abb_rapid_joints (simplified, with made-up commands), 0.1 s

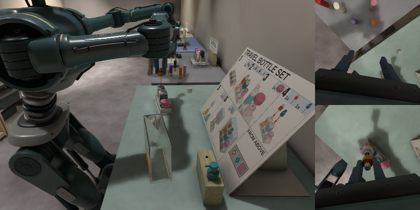R joints 92 -4 -85 77 -89 95 -153, 422 105 150, 0 0 -100, 82 -58 0, 26. L joints 97 56 -88 84 93 -98 -122, 511 351 178, 0 0 -100, 49 -87 0, 69. Torso joints 394. Base. Camera 283 -741 428, 13 88 -46, 99 -15 -2
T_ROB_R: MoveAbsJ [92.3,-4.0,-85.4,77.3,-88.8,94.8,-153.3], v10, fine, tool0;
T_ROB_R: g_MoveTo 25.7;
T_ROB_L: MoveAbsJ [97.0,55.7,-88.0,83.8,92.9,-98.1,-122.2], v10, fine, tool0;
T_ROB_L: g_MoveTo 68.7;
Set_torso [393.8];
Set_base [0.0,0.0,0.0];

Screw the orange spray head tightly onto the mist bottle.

T_ROB_R: MoveAbsJ [90.3,-3.8,-87.1,77.7,-90.4,92.8,-153.2], v150, fine, tool0;
T_ROB_R: g_MoveTo 17.9;
Set_base [-0.1,-0.1,0.0];
